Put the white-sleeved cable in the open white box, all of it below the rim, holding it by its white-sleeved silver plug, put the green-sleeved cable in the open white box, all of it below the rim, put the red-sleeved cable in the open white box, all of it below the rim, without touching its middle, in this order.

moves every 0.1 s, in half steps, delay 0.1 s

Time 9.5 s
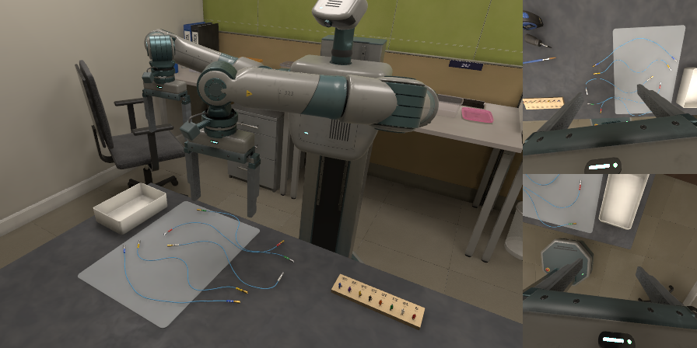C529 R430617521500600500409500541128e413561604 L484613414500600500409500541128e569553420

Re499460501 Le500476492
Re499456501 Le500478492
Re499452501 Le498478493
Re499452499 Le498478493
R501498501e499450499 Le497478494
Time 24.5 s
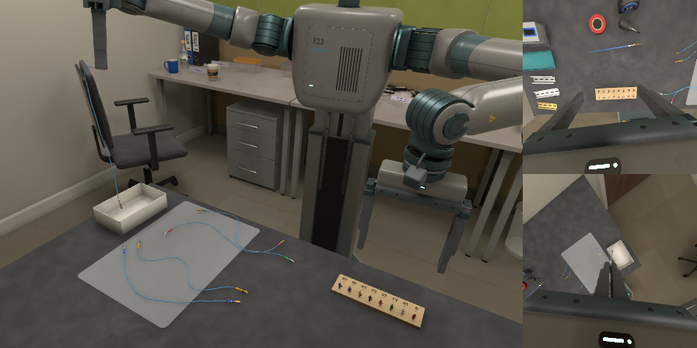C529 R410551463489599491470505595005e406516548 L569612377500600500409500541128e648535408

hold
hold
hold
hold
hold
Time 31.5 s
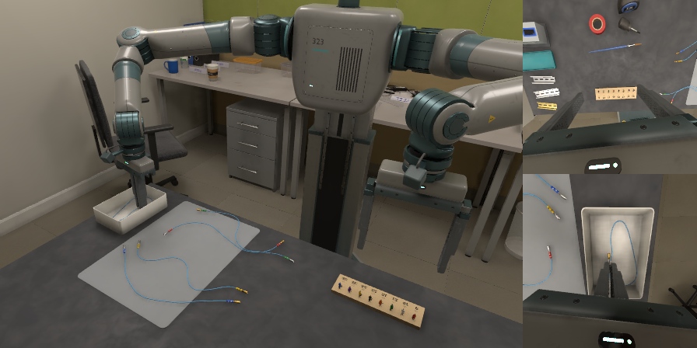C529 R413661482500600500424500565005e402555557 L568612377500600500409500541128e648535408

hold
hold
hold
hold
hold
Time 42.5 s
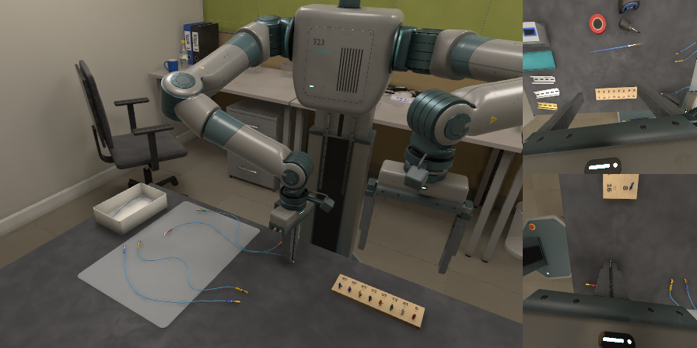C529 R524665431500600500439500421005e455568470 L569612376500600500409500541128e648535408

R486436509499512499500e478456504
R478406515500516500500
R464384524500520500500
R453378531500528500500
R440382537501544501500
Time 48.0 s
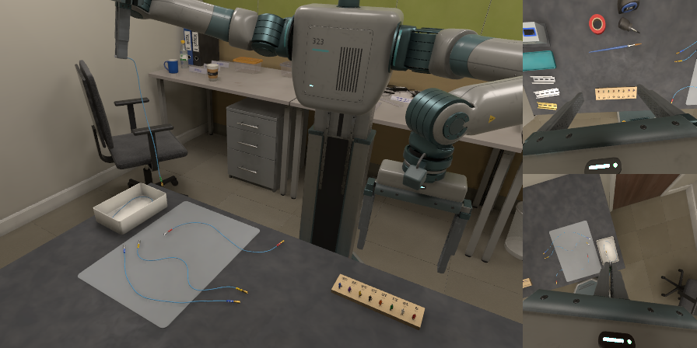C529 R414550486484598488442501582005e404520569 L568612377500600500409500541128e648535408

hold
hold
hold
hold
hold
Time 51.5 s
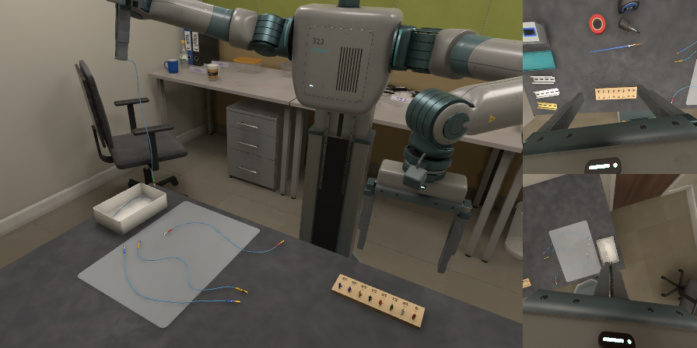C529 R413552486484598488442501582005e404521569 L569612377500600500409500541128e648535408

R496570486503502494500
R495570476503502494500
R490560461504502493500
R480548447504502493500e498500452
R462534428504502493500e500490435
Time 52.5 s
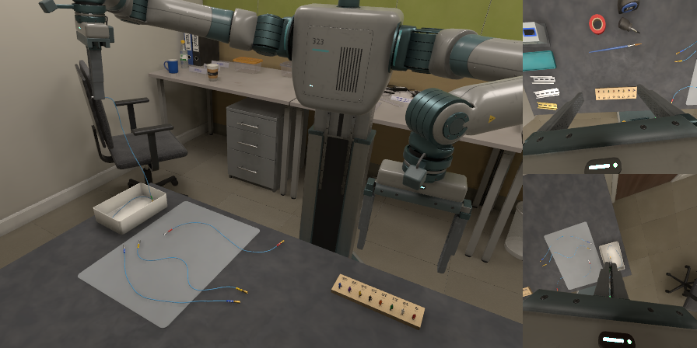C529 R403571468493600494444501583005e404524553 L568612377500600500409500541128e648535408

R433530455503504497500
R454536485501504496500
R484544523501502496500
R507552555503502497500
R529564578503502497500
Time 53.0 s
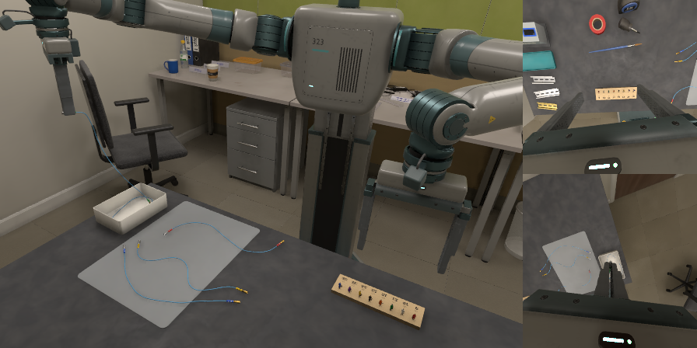C529 R388578458498600498446501584005e404525543 L568612376500600500409500541128e648535408

R543576590503504497500
R549590592
R550602585501504496500e493542580
R543616571e496540564
R537624555501504496500
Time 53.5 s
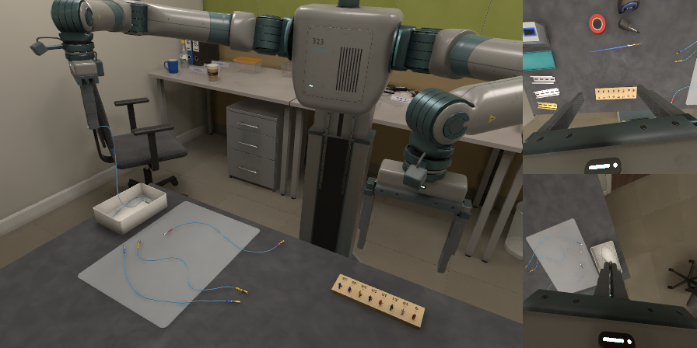C529 R395594474498600499448500585005e402534559 L569612377500600500409500541128e648535408

R529630540
R523628526
R516622512500502500500
R513612504500504500500
R510598495
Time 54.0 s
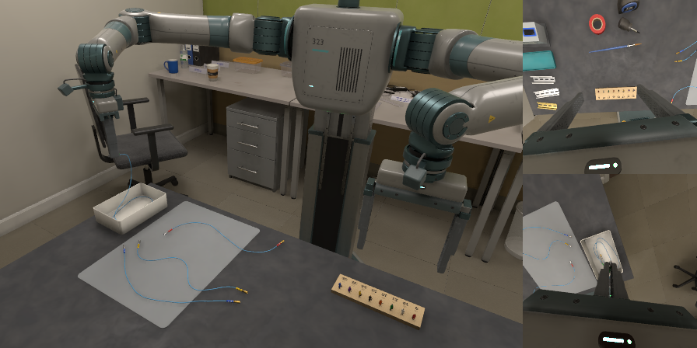C529 R400620481500600500449500586005e402541566 L568612377500600500409500541128e648535408

R508584491e499520472
R509572487499502501500e500518467
R511564485e500514465
R516562485499504501500
R518560486
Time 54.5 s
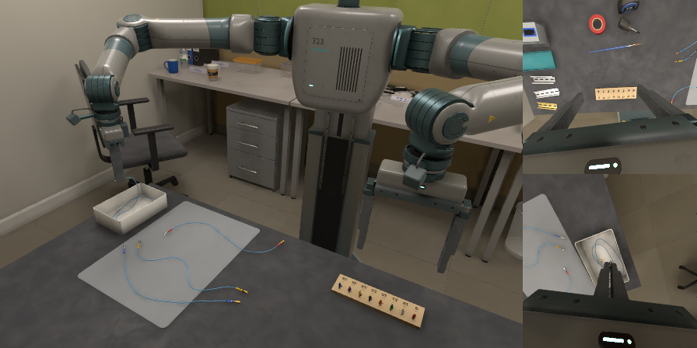C529 R401636480500600500451500587005e401546561 L568612377500600500409500541128e648535408

R523562486
R525564487
R526566489500502500500
R528564490
R522558493
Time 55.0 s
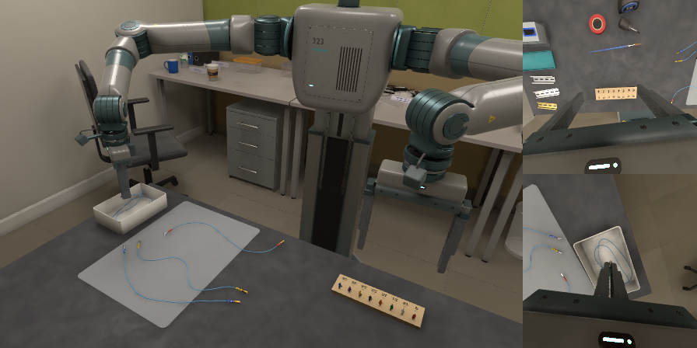C529 R405650476500600500452500588005e402550555 L568612377500600500409500541128e648535408

R518548495
R511534497
R508524497497502500500
R504514498
R503506500
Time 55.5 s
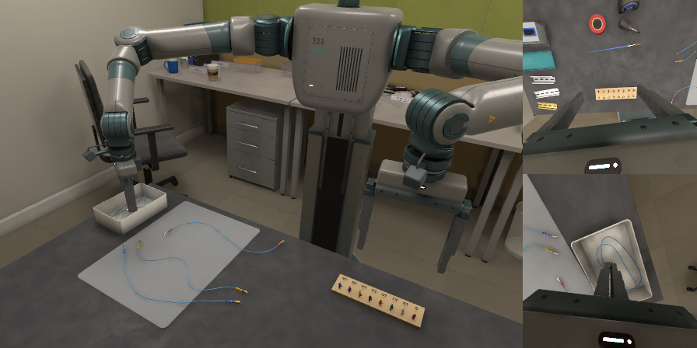C529 R408660475500600500453500588005e402554551 L568612377500600500409500541128e648535408

R503500500500500500500
hold
hold
hold
R501498501500500500514
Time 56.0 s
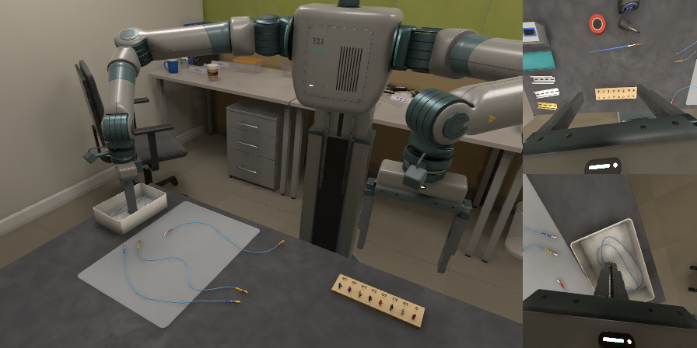C529 R409661475500600500454500589005e402555551 L568612377500600500409500541128e648535408

hold
hold
hold
R503496503
R503484503
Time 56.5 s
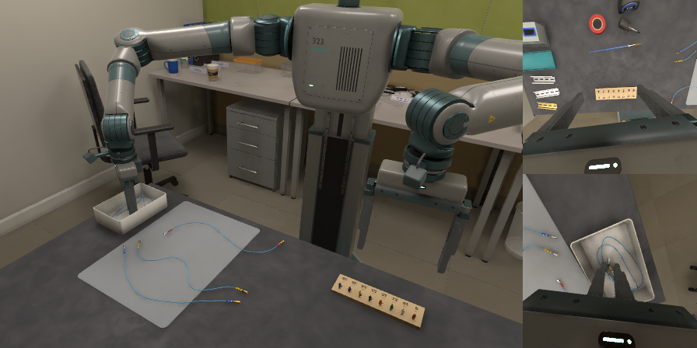C529 R409661475500600500454500589019e402555551 L568612377500600500409500541128e648535408

R501466501
R501434501
R506406500500498500503e496460510
R529388486500488500500
R559390467500476500506
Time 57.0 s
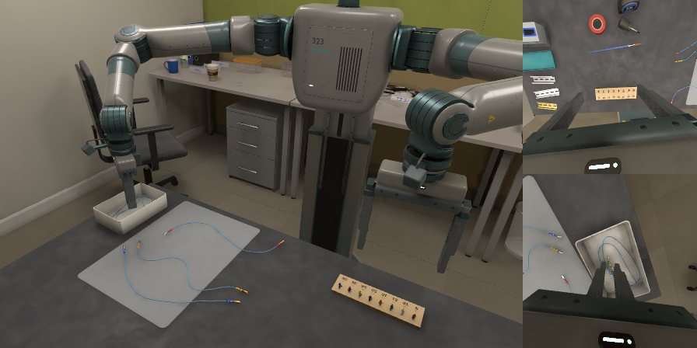C529 R409653475500600500453500588022e402551553 L568612377500600500409500541128e648535408

R596420444501460501500
R622460427501446501506
R629500423501438501500
R624530426501436499497e522512383
R598558443501452499500
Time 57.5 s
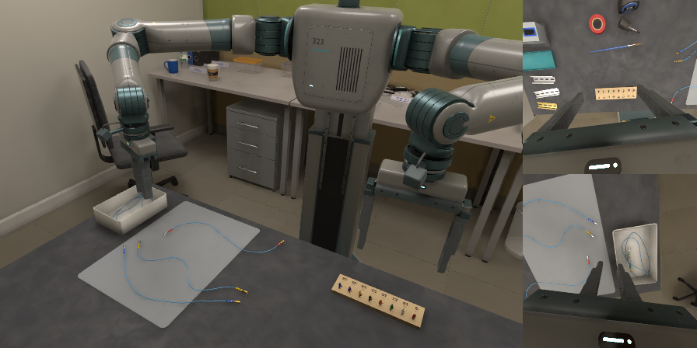C529 R426639464499600500432500573034e403547543 L569612377500600500409500541128e648535408

R569576460
R540574480
R521560492
R507536498497500500500
hold
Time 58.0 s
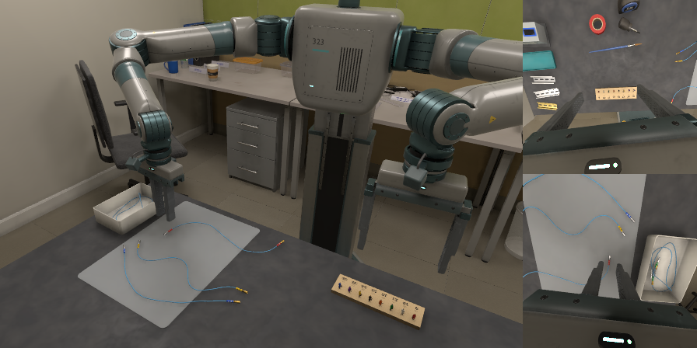C529 R439651456500600501418499557031e407552528 L569612376500600500409500541128e648535408

hold
hold
hold
hold
R501498501
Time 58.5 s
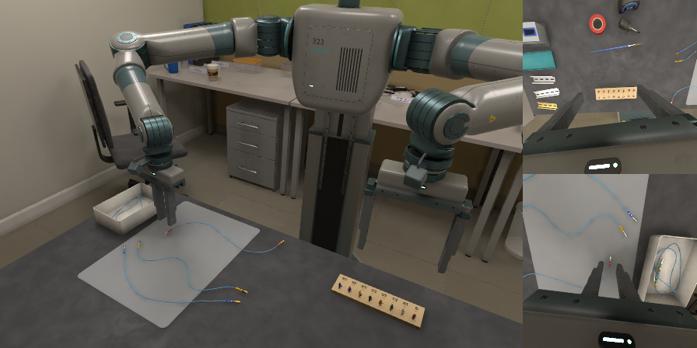C529 R439654456500600500418500557031e407554527 L569612377500600500409500541128e648535408

hold
hold
hold
hold
hold
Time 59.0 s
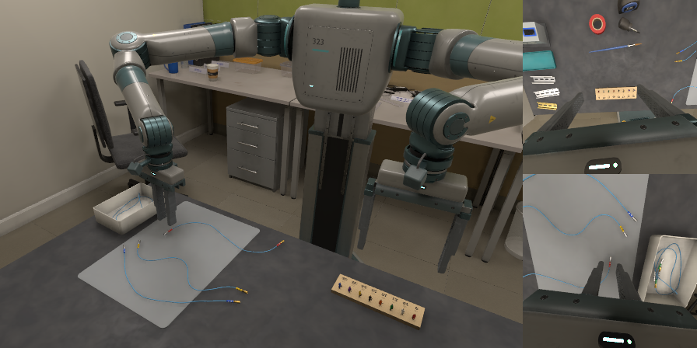C529 R440654456500600500418500557031e407554527 L569612377500600500409500541128e648535408

hold
hold
hold
hold
hold
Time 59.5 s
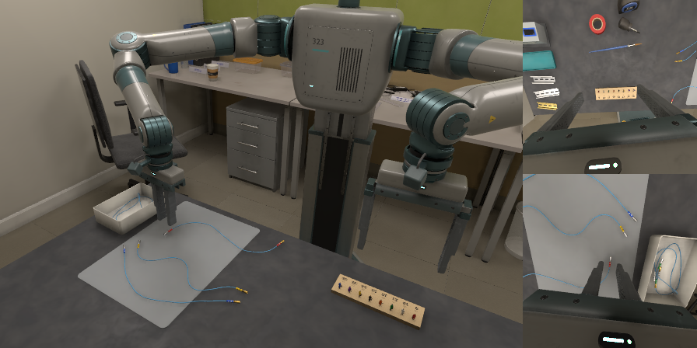C529 R440654456500600500418500557031e407554527 L569612377500600500409500541128e648535408

hold
hold
hold
hold
hold
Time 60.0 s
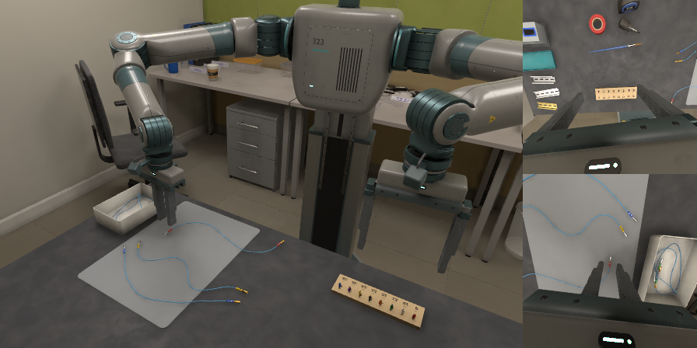C529 R440654456500600500418500557031e407554527 L569612377500600500409500541128e648535408

hold
R501508501
R501518501
R500536503
R500550503
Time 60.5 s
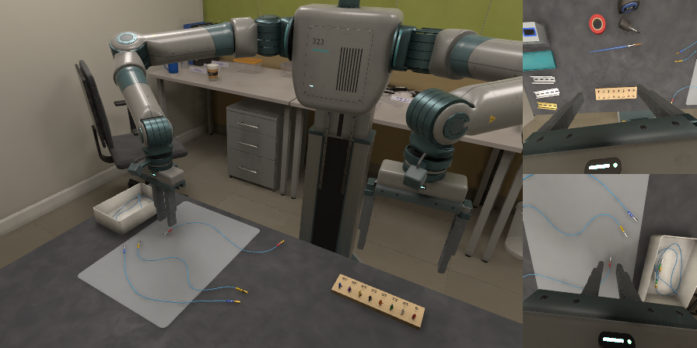C529 R440656456500600500418500557031e407554527 L569612377500600500409500541128e648535408

R500550503
R502542504
R501524501
hold
hold
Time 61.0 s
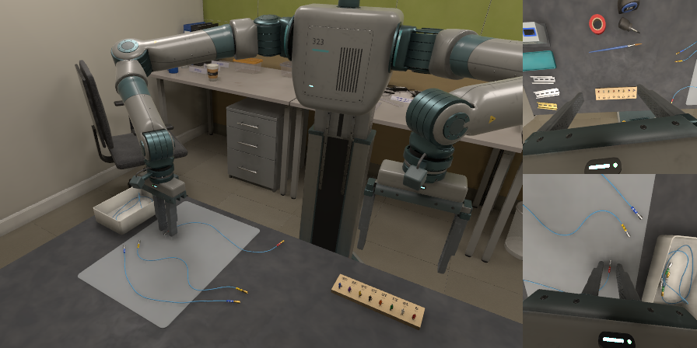C529 R439664456500600500418500557031e408559526 L569612376500600500409500541128e648535408

R501498501500500500469
hold
hold
hold
hold
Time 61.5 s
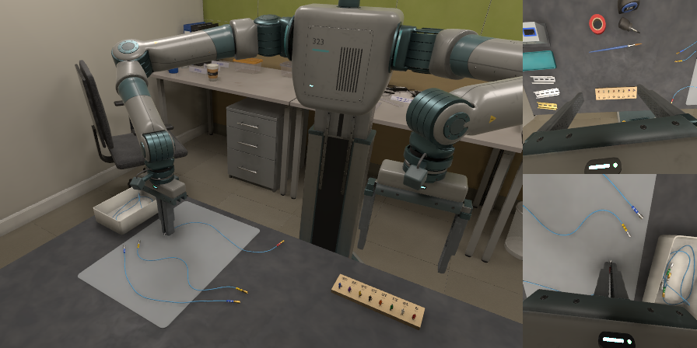C529 R440665456500600500418500557005e408559526 L569612377500600500409500541128e648535408

hold
hold
hold
R499500501
hold
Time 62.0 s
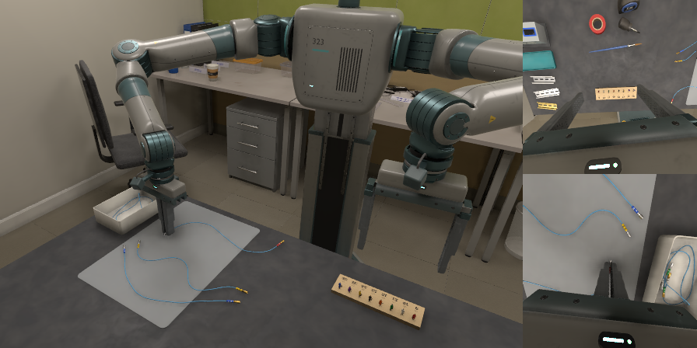C529 R440665456500600500418500557005e408559526 L569612377500600500409500541128e648535408

hold
R501488501500502500500
R504470501500504500500
R513436501500508500500
R524404500500514500500e496456499
R538380500500520500500e497444494
R555370499500528500500e499442489
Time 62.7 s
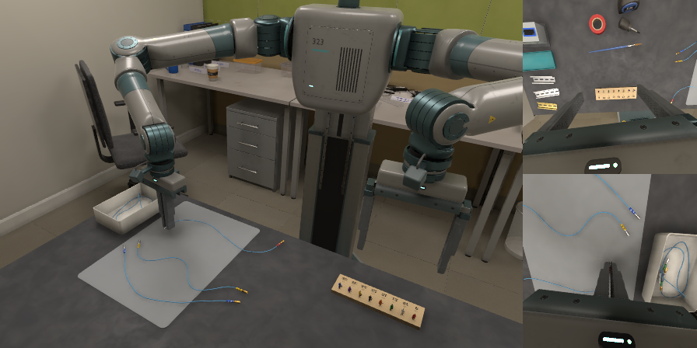C529 R441657456500600500420500560005e407556527 L568612376500600500409500541128e648535408

R573370496500542500500e505444477
R588372496500554500500e509446463
R600374494501562499500e519444450
R609378496501562499500
R613378494501562499500
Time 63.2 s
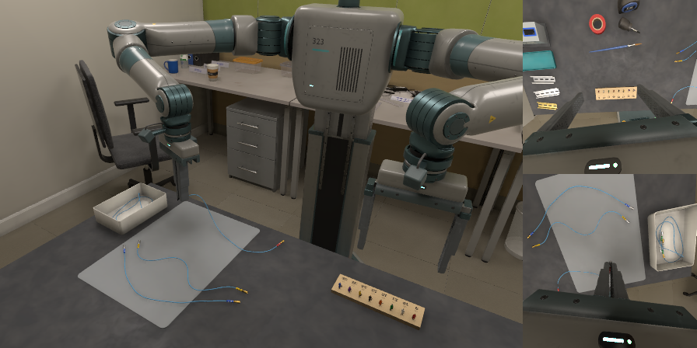C529 R455632455500600499441500581005e408544523 L569612377500600500409500541128e648535408

R614380496500562500500
R617380496500564500500e543430426
R619382497500566500500
R620386498499564501500
R623386501496560502500
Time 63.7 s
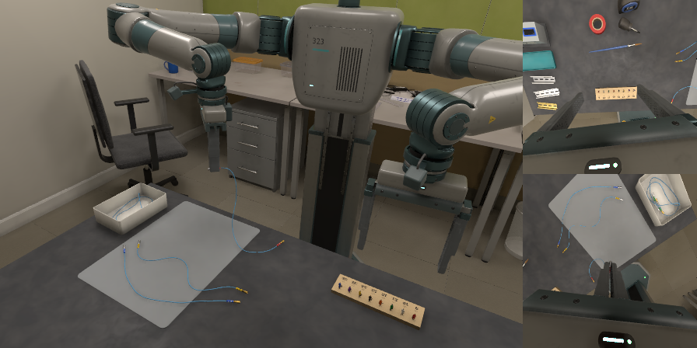C529 R477609453499600499480501598005e415531510 L569612377500600500409500541128e648535408

R625390502493558502500
R626392504490558502500
R621388504489560501500e586398438
R608380506487558502500
R571366511483546504500
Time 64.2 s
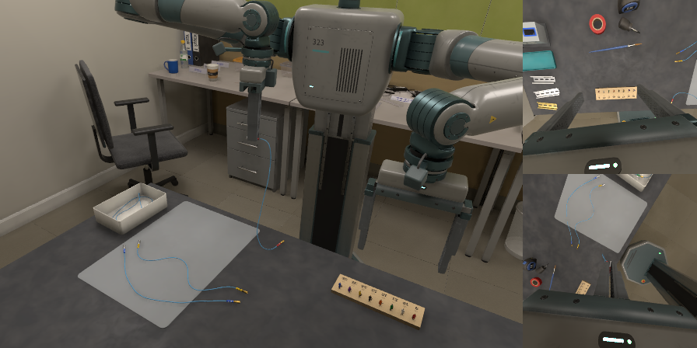C529 R501587452496600495521506598005e429514495 L569612376500600500409500541128e648536408

R529356516482532505500
R481354524482520508500
R445362531482512508500e481424583
R425390535486508509500
R417420538490506508500
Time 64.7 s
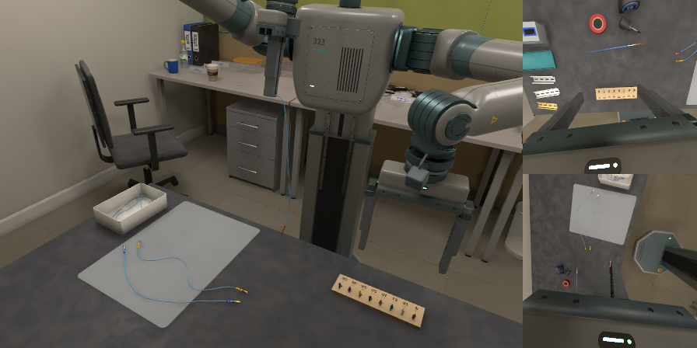C529 R507560455491598484542518589005e436493500 L569612376500600500409500541128e648535408

R406456542
R390478547
R370492555503500503500e418546609
R352498565e416556626
R341500572506500503500e419564634
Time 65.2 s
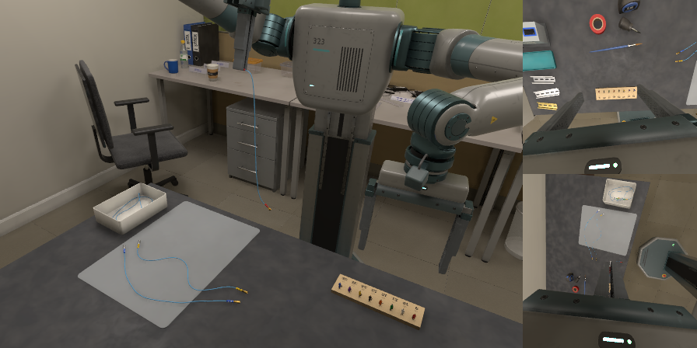C529 R488550463487597481544523587005e424493519 L569613376500600500409500541128e648535408

R338500572e425572637
R336500570504502504500e437572635
R336500570504502504500
R336500570504502504500
R339500570504502504500
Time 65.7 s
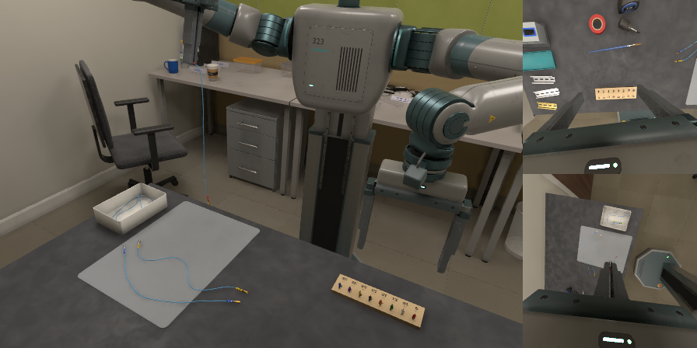C529 R456550476487598483544521587005e409507547 L569612377500600500409500541128e648535408

R349498566504502504500
R363498559504500504500
R384498551504500504500e494540570
R402498543
R411498538
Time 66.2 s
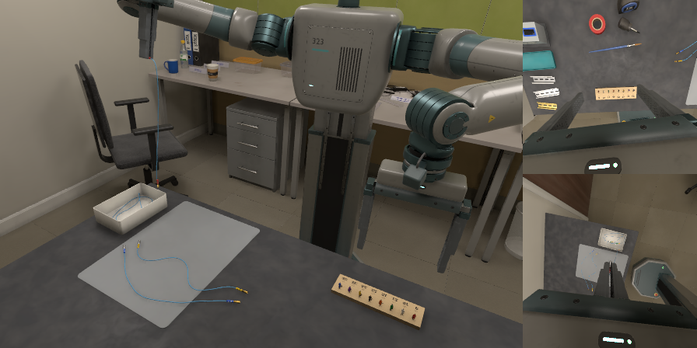C529 R427550488486598486544519588005e404520568 L568612377500600500409500541128e648535408

R420498535503500503500
R432498530
R446498524
R467498516
hold
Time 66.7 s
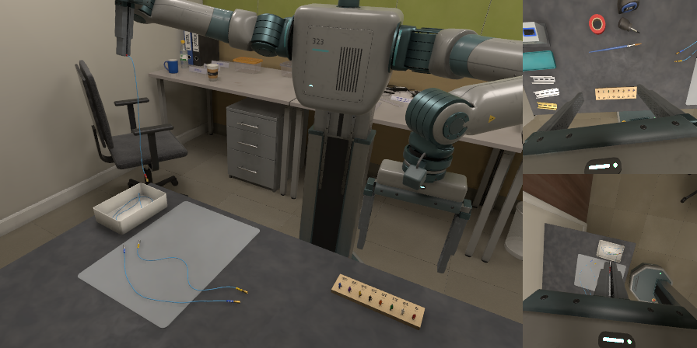C529 R411550495485598487544518588005e404525576 L568612377500600500409500541128e648535408

hold
hold
hold
hold
hold
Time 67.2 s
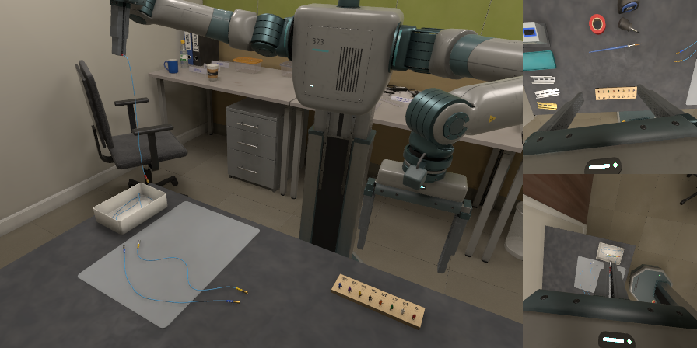C529 R409550496484598488543518588005e404526577 L568612377500600500409500541128e648535408

R504496501
hold
hold
hold
hold
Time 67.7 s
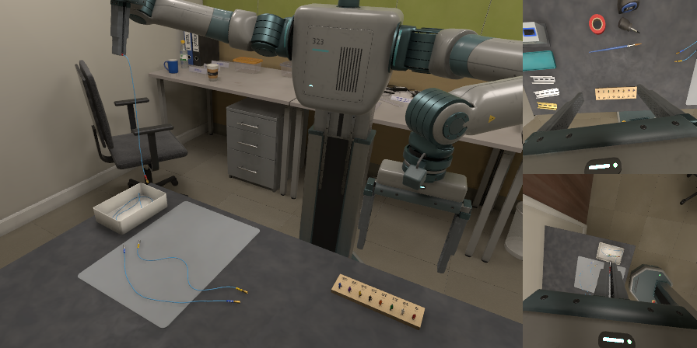C529 R409550496484598488543518588005e404525577 L568612377500600500409500541128e648535408

hold
hold
hold
R503514500
R500532500503498500500
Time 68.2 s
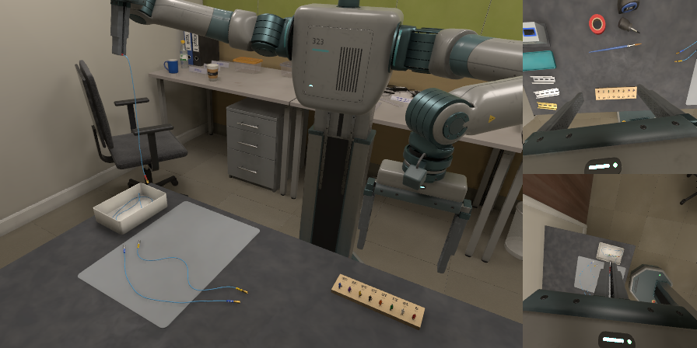C529 R409550496484598488543518588005e404525577 L568612377500600500409500541128e648535408

R494554497503494500500
R485568492504492498500
R468572485503488497500
R449570476506486497500
R433558464507482495500e496504478
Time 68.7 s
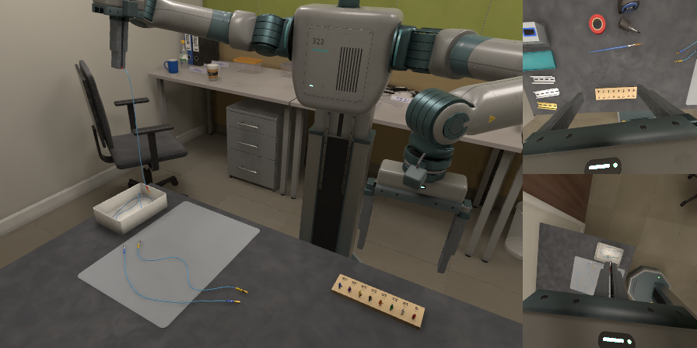C529 R407560495486598489540516590005e404529578 L568612377500600500409500541128e648535408

R423546451507480495500
R417532433507478495500
R419524419507478495500
R429520406506476497500
R441518398507474498500
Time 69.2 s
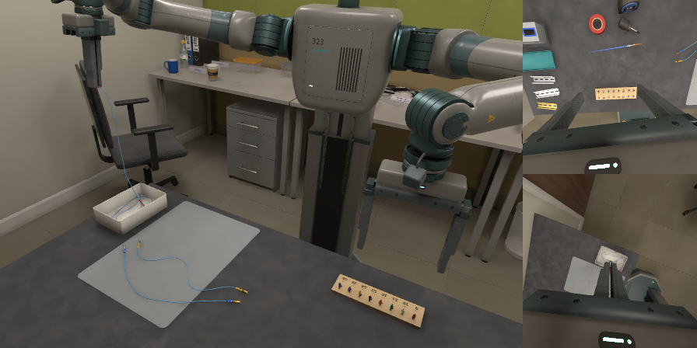C529 R392569484492599493528509595005e403529570 L568612377500600500409500541128e648535408

R457518402506472497500
R474518412506472497500
R495522437506472497500
R514526464506470497500
R535534500504468496500e500508492
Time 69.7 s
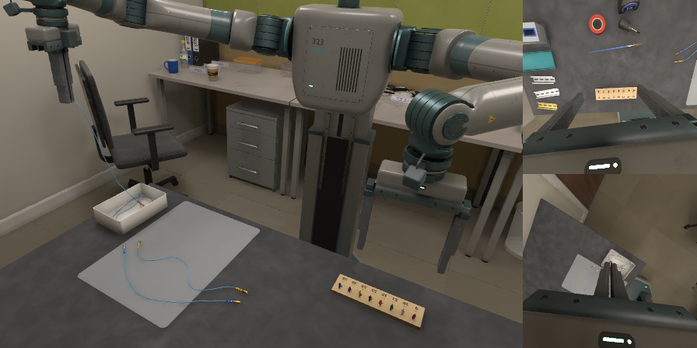C529 R383574466496600497511503599005e403526550 L568612376500600500409500541128e648535408

R551542530504468496500e496514526
R564552558503468497500
R570562574503468497500
R571572580503468497500
R568584580501468496500
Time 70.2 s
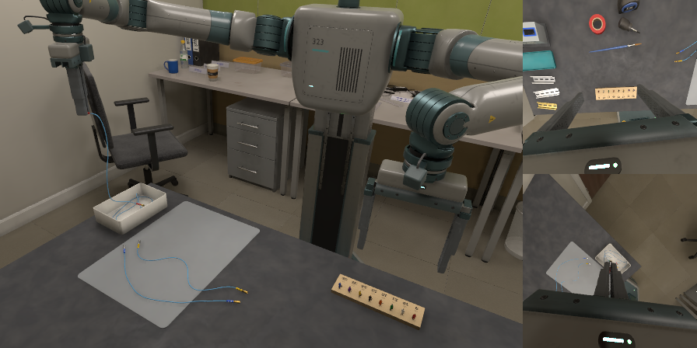C529 R392583471498600499489501599005e402530556 L569612377500600500409500541128e648535408

R560596573501468496500
R551606565501468496500
R539614552501468499500
R529618537501468499500
R519620520500468500500e500526508
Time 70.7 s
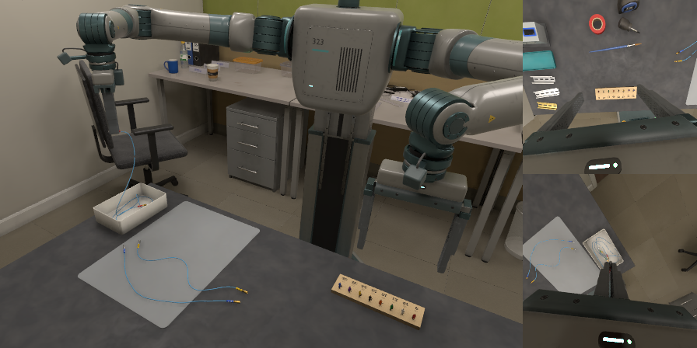C529 R402600484500600499469500595005e402538570 L568612377500600500409500541128e648535408

R510618507500470500500
R502614491500470500500
R496610480500470500500
R488604468497472500500
R487598461497472500500
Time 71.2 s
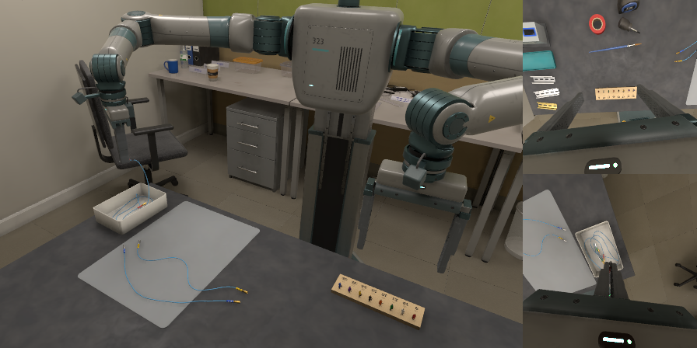C529 R404626486500600501448500586005e402544569 L568612377500600500409500541128e648535408

R484590458499474501500
R485584457499474501500e499522432
R487578461499476501500
R488570465499478501500
R490564472499480501500
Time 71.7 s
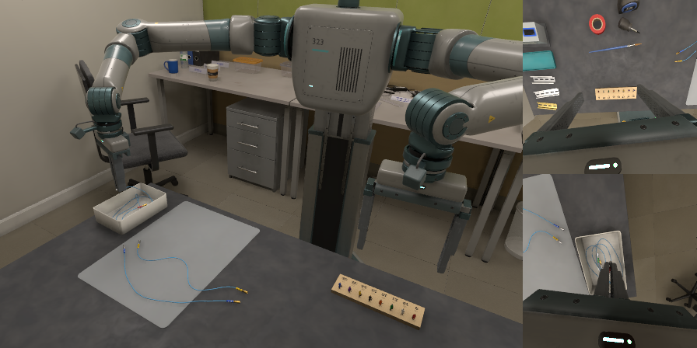C529 R401645478500600500433500575005e402549558 L568612377500600500409500541128e648536408

R493558478499482501500
R496550486499484501500
R497540489499488501500
R497530494500492500500
R498522496500494500500
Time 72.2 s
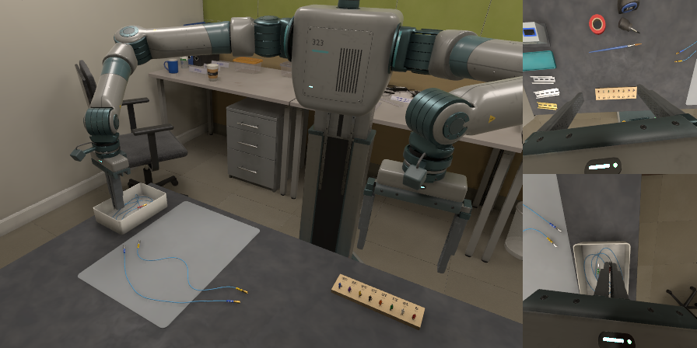C529 R399657473500600500425500566005e402553551 L568612377500600500409500541128e648536408

hold
R501506501
hold
hold
hold
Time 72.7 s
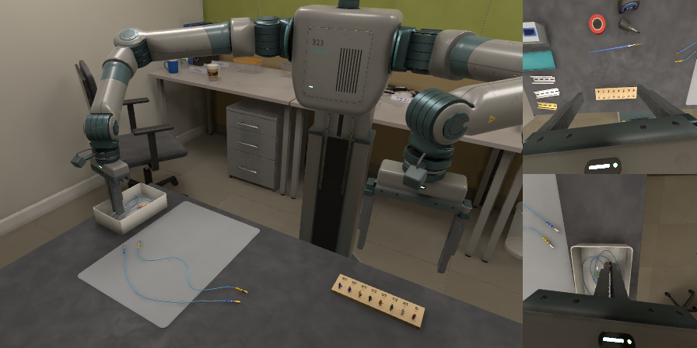C529 R399660472500600500423500564005e402555549 L568612377500600500409500541128e648536408

R501498501500500500514
hold
hold
R501488501
R501476501
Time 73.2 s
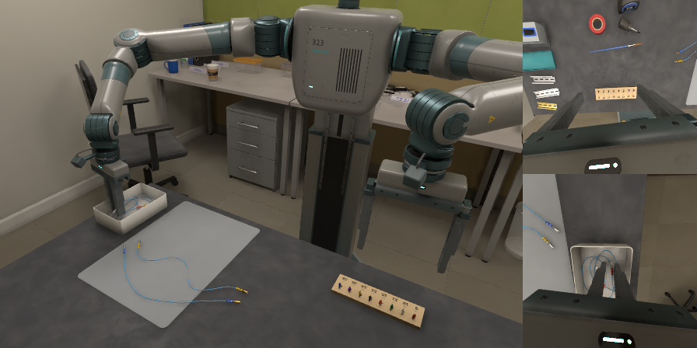C529 R399660472500600500423500564019e402555549 L568612377500600500409500541128e648536408

R501448501
R501418501500500500516
R501384501
R503356500500500500534
R503348503e497446521
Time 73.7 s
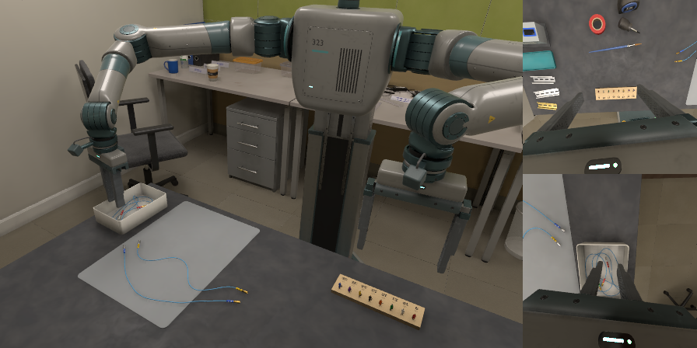C529 R399649472500600500423500564035e402551552 L568612377500600500409500541128e648536408

R503354503500500500516
R503380503
R501412501
R501446501
hold
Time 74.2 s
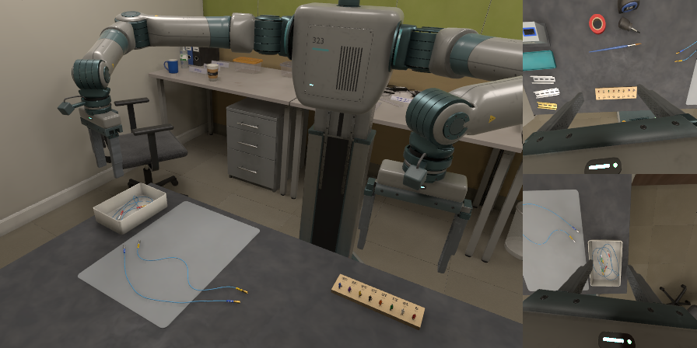C529 R399623472500600499423500564080e401542557 L569612377500600500409500541128e648535408

R501486501
hold
hold
hold
hold
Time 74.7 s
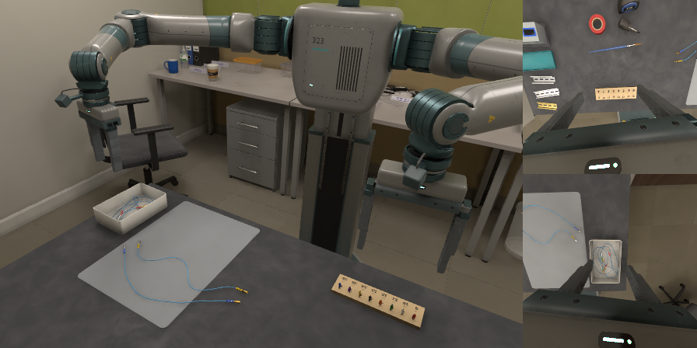C529 R399620473500600500423500564080e401541558 L568612377500600500409500541128e648535408

hold
hold
hold
hold
hold
